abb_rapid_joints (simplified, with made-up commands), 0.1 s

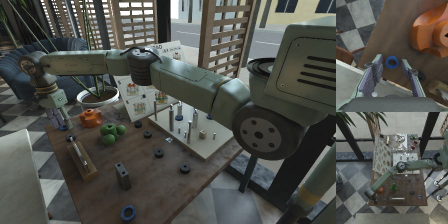R joints -2 97 -98 47 -80 89 -72, 850 289 24, 0 0 -100, -86 -50 0, 48. Torso joints 611. Base. Camera 162 317 422, 64 -55 -54, -66 -75 -1
MoveAbsJ [-1.8,97.1,-98.0,46.7,-79.5,89.2,-72.3], v10, fine, tool0;
g_MoveTo 47.7;
Set_torso [611.3];
Set_base [0.0,0.0,0.0];

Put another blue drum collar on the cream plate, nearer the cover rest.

MoveAbsJ [-1.7,96.7,-98.1,46.9,-79.7,88.8,-72.2], v40, fine, tool0;
